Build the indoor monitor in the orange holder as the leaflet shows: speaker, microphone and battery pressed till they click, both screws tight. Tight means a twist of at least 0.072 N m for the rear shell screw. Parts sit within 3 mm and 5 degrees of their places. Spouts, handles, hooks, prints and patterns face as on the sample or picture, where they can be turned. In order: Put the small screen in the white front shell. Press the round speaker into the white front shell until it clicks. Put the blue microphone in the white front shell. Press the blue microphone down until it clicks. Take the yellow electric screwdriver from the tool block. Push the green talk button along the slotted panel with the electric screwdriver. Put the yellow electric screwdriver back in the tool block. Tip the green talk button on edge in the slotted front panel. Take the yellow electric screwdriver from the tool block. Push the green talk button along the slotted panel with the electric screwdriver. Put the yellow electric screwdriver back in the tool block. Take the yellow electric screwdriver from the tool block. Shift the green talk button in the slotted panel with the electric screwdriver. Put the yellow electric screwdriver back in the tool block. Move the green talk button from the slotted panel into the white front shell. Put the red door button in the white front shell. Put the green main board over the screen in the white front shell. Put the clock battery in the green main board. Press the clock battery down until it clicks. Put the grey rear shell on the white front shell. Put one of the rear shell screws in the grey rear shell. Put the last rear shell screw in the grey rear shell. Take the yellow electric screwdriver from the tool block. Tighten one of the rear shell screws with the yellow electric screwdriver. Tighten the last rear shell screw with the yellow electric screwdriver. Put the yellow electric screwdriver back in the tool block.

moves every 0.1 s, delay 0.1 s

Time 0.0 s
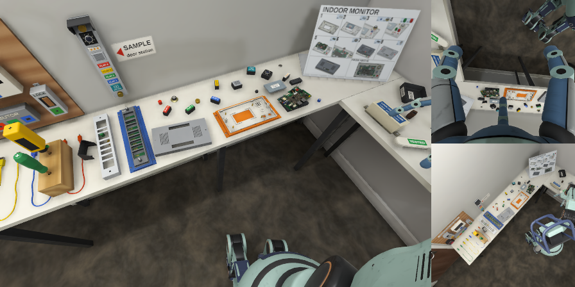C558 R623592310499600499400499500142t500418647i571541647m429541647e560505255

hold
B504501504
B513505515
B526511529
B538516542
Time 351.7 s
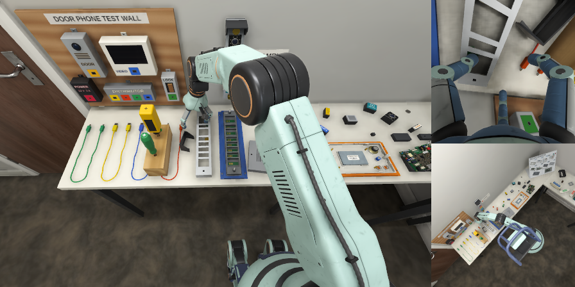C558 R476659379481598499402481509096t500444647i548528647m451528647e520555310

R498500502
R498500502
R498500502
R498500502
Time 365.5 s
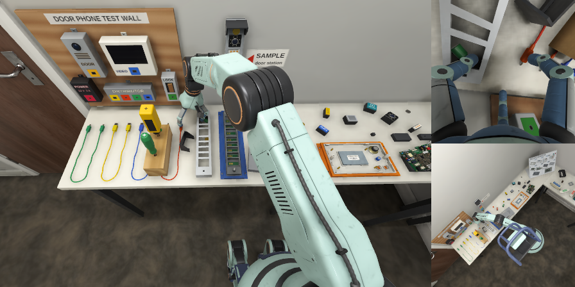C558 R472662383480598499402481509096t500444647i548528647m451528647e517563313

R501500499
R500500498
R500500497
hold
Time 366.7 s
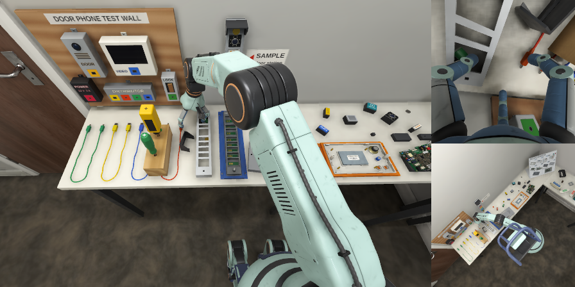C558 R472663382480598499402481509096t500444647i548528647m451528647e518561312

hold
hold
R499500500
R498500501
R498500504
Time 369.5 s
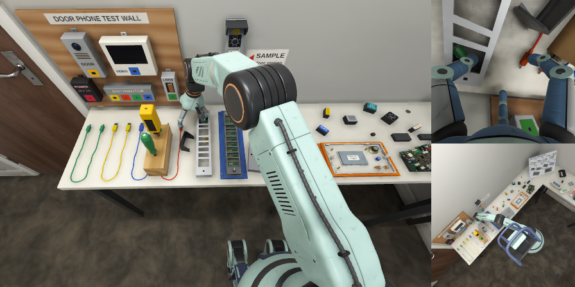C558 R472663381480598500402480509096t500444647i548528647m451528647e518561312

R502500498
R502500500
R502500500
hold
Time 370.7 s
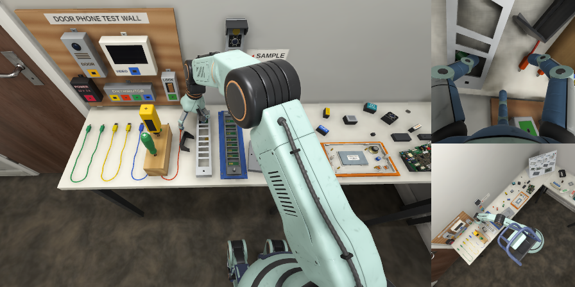C558 R473663379480598499402481509095t500445647i548528647m451528647e518558311

hold
Rt500497500
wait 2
R500500500
R499500501
R498500502t500497500
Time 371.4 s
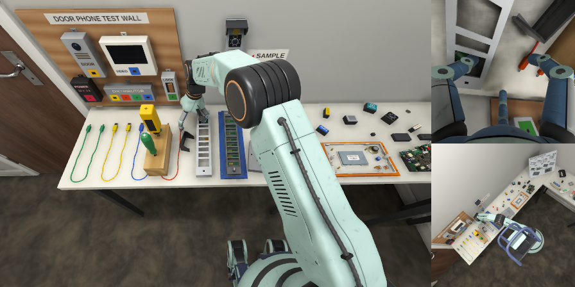C558 R473663379480598499402481509096t500445647i548528647m451528647e518558311

R497500503
R499500503
Rt500501500
R502500501t500502500
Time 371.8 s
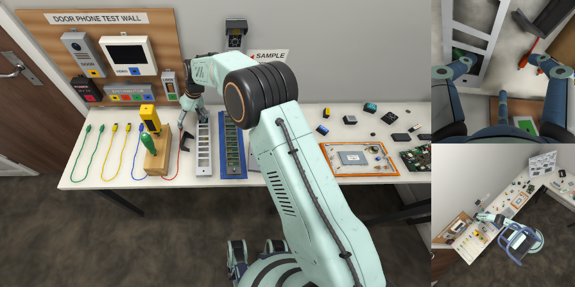C558 R472663380480598499402481509097t500442647i548528647m451528647e518560312

R502500500
R501500499
hold
R500500498
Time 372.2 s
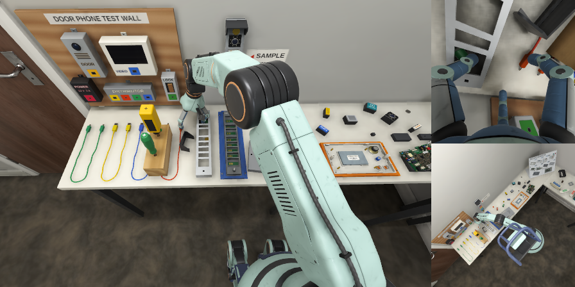C558 R472663380480598499402480509096t500444647i548528647m451528647e518559312

R500500497
hold
R501500498
R501500498
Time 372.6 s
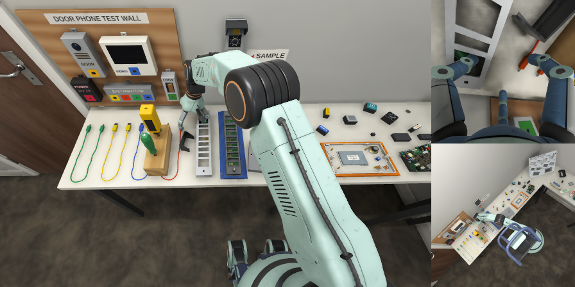C558 R472663379480598500402481509096t500444647i548528647m451528647e518558311

R501500498
hold
R500500499
R500500499t500498500
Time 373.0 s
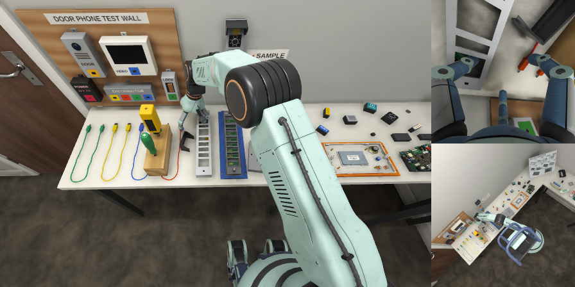C558 R473663379480598500402480509095t500445647i548528647m451528647e518558311

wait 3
Rt500498500
hold
hold
Rt500497500
R500500500
R499500500
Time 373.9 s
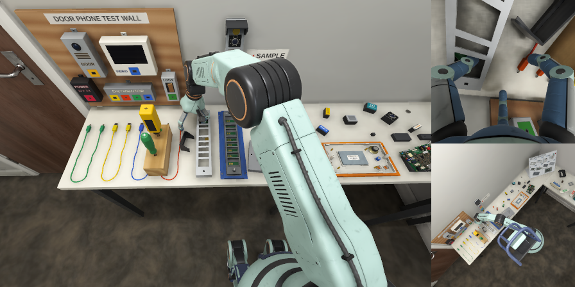C558 R473663378480598500402480509096t500445647i548528647m451528647e518558311

R498500500
R498498501
R498495503500501500500
R499493506500504500500t500501500
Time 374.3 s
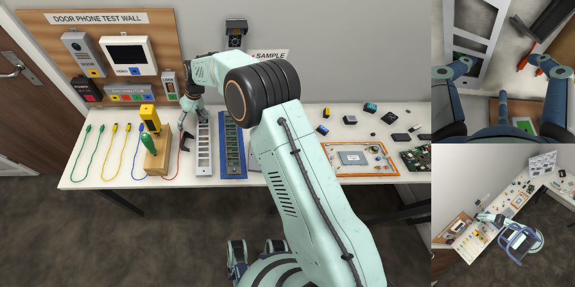C558 R472662379480598499402481509097t500442647i548528647m451528647e518558311

R500492509500508500500t500502500
R502491511500513500500
R503492512500517500500
R503494512500518500500
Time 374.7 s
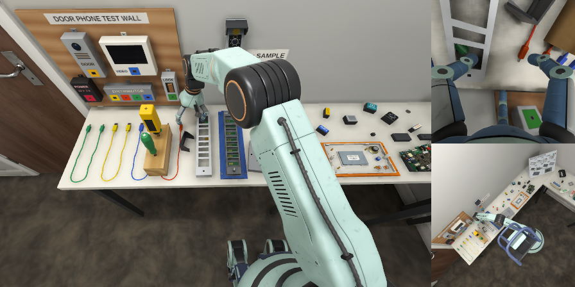C558 R472658384481598503406481528096t500444647i548528647m451528647e518558311

R503497510500517500500
R503499507500511500500
hold
R500500500
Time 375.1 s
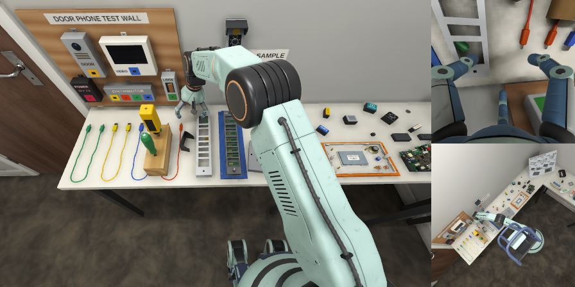C558 R473657387482598506412481543096t500444647i548528647m451528647e518559311

hold
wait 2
R505501499500505500500
R510502498500509500500
R511503499500509500500
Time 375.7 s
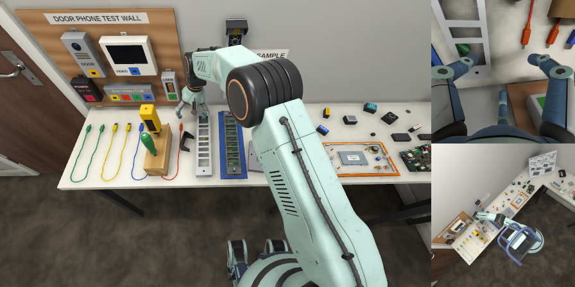C558 R476658386482598507415481548096t500444647i548528647m451528647e519557311

R509504499500507500500
R504504499500504500500
R501503500
R500503500
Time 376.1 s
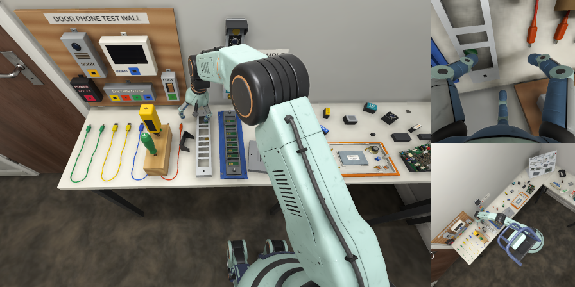C558 R478659386483598509418481554096t500444647i548528647m451528647e520556311

hold
R499501500500499500500
R498501500500498500500
R497501498500494500500
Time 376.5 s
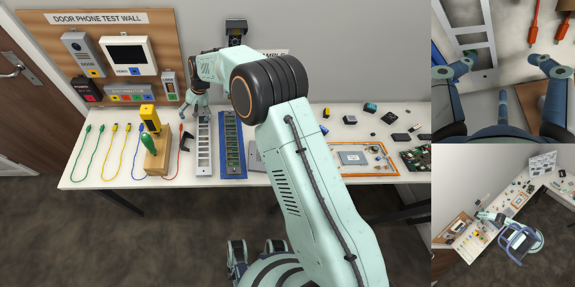C558 R478660386483598508417481553096t500444647i548528647m451528647e520556311

R496501497500490500500
R495501496500488500500
R495501495500487500500
R496501495501486501500
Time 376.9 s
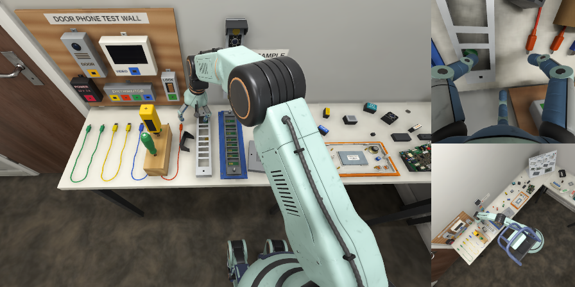C558 R476660384482598505410481541096t500444647i548528647m451528647e519557311

R496501495501486501500
R497501496500490500500
R498501498500494500500
hold
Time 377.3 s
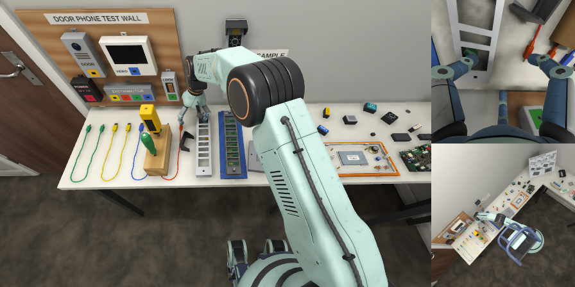C558 R474660382481598503405481524096t500444647i548528647m451528647e519557311

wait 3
Rt500499500
hold
hold
R499501499500497500500
R498501497500494500500
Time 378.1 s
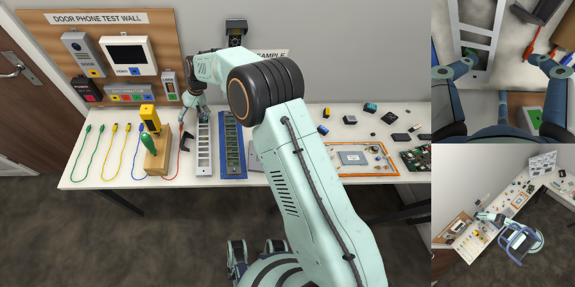C558 R474660382481598503404481522096t500444647i548528647m451528647e519557311

R497501496500491501500
R497501496500489501500
R498501496500489500500
R498501495500489500500
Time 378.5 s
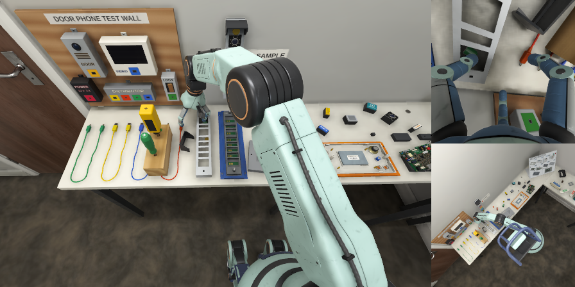C558 R473660381481598500402481509096t500444647i548528647m451528647e518558311

R498501496500490500500
R498500497500492501500
hold
R500499500
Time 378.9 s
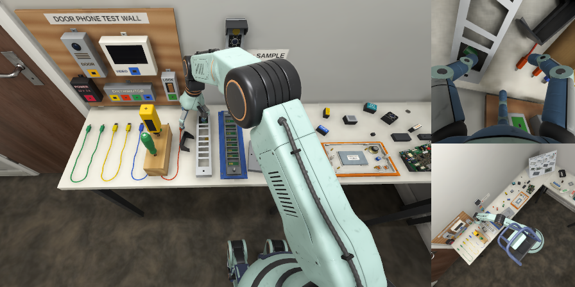C558 R472660379481598497402481496096t500443647i548528647m451528647e518558311

R500498501500502500500
R500497503500505500500t500501500
R500496506500510500500
R500495509500515500500
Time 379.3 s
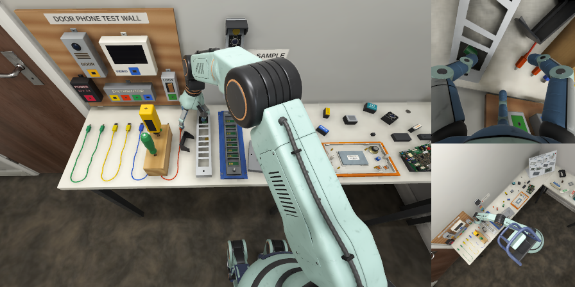C558 R472659379481598498402481499096t500443647i548528647m451528647e518558311

R500495509500516500500
R501496507500514500500
R501498504500508500500
R500499501
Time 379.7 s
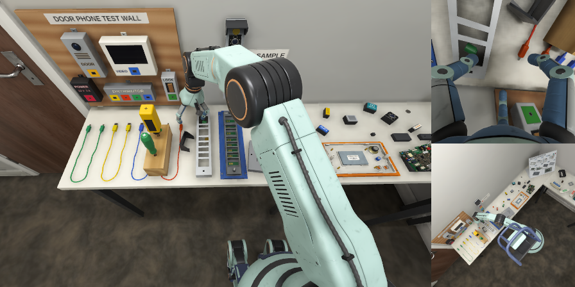C558 R473657383481598502404481521096t500444647i548528647m451528647e518557311

hold
hold
hold
R501504501500504501500
R501507502500508501500
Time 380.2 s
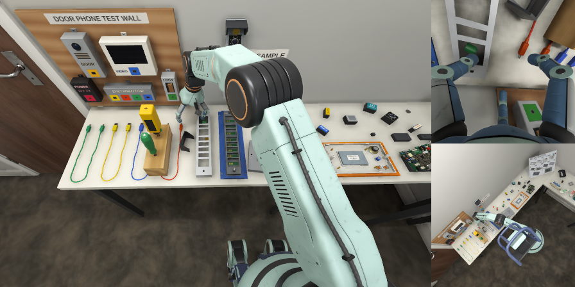C558 R473657383481598503405481523096t500444647i548528647m451528647e518557311

R501507502500508500500
R500504502500505500500
R500503502
R500502501
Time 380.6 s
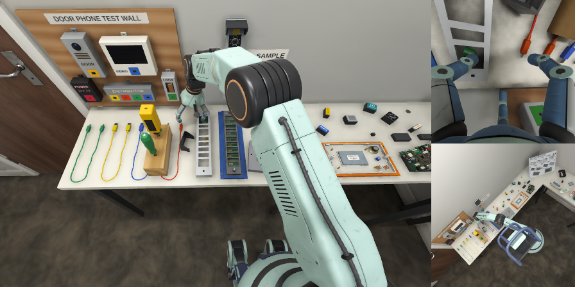C558 R473659384481598504407480532096t500444647i548528647m451528647e518559311

R500501499500498500500
R500501497500496500500
R501501496500493500500t500499500
R501501494500490500500
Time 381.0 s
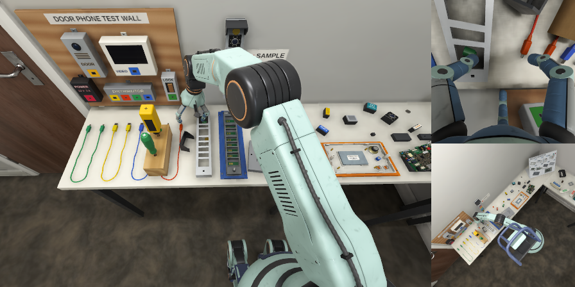C558 R473660383481598503406481529096t500445646i548528647m451528647e518558311

R501501494500489500500
R502501494500488500500
R502501494500488500500
R502501494500489500500
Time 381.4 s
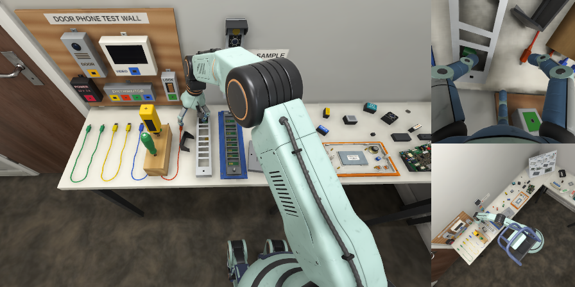C558 R474660381481598500403481512096t500444646i548528647m451528647e519557311

R502501495500491500500
R502500496500493500500
R501500498500496501500
hold
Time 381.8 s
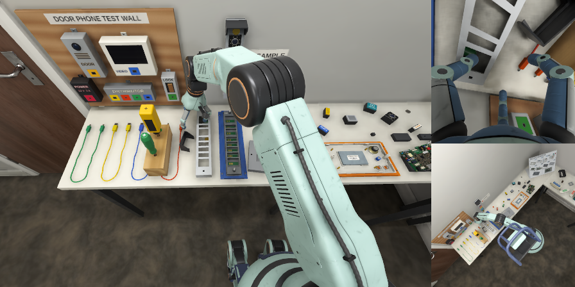C558 R475660379481598498402481500096t500444646i548528647m451528647e519556311

hold
R500501500500500500500
hold
hold
R500501500500499500500
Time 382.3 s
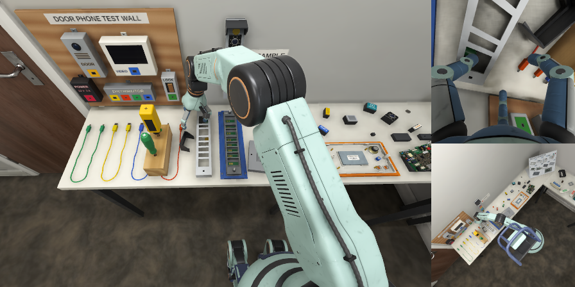C558 R475660379481598498402481499096t500444646i548528647m451528647e519556311

R501501499500498500500
R501501498500498500500
R502500499500498500500
hold
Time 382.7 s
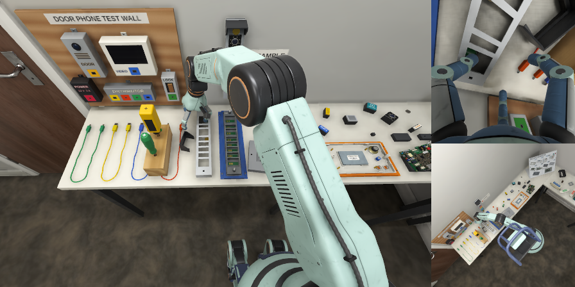C558 R475660378481598497402481497096t500444646i548528647m451528647e519556311

R501500500
Rt500499501
hold
hold
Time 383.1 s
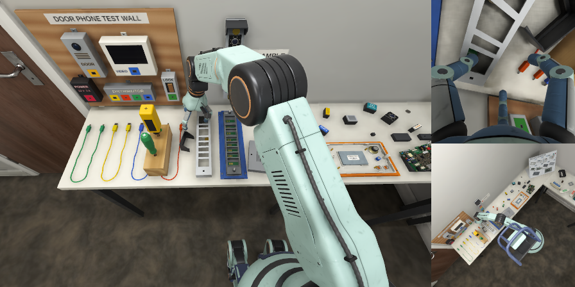C558 R476659378481598497402481496096t500444647i548528647m451528647e519556311

R499499500
R499498501500502501500t500499500
R498496503500504501500
R496495505500506500500t500501500
R494496506500508500500t500501500
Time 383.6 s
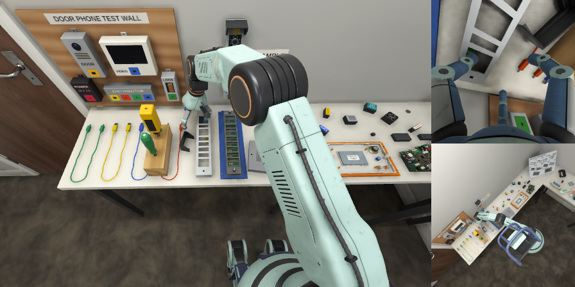C558 R475658379481598498402481500097t500443647i548528647m451528647e519556310

R493497506500507500500t500501500
R494498505500505500500
R496499503
hold
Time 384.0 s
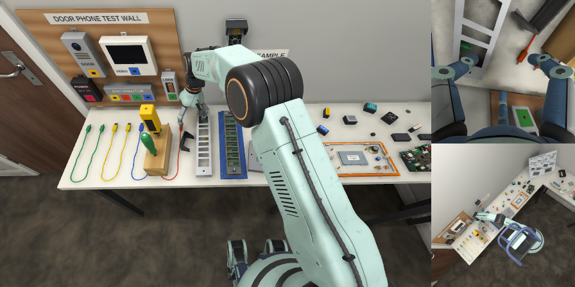C558 R472657381481598500402481509096t500444647i548528647m451528647e518558311

hold
hold
hold
R505501497
R509503494
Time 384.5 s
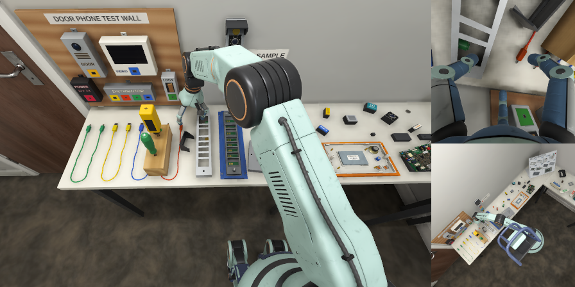C558 R473657381481598500402481509096t500444647i548528647m451528647e518557310

R509504496
R505504499
R502503500
R501503500
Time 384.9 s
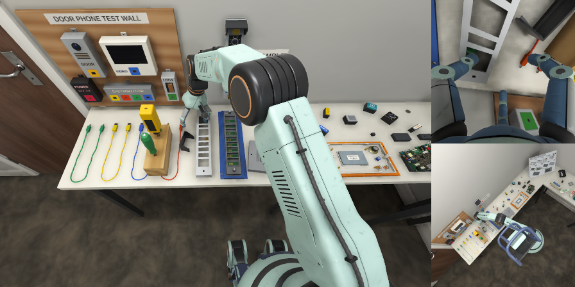C558 R475659380481598500402481509096t500444647i548528647m451528647e520556310

R500503500
R500502500
R500501500t500500499
hold
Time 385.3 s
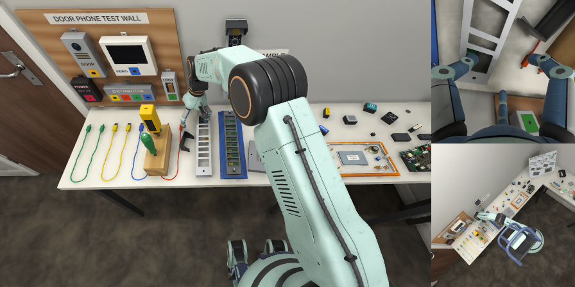C558 R475659380481598500402481509096t500444647i548528647m451528647e520556311

R500502500
hold
R499501500
R498502500t500499500
R497502500
